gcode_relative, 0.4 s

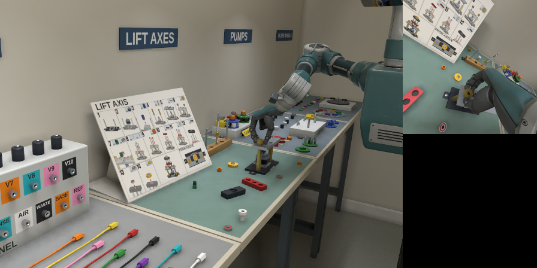R 433 -35 119, -1 0 -100, 97 -22 0, 18, tips 14 30 124, 25 62 125, 6 63 125, -10 42 57, -21 41 51. Base. Camera -11 1234 504, 45 -85 -27, -87 -48 5

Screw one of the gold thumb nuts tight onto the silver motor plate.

G91 G1 X0.6 Y-0.1 Z2.5 A0.1 B0.1 C5.2 S22.8
M100 (thumb) -4.5 -16.1 3.7
M100 (index) 1.6 11.1 2.5
M100 (middle) 0.4 8.2 2.4
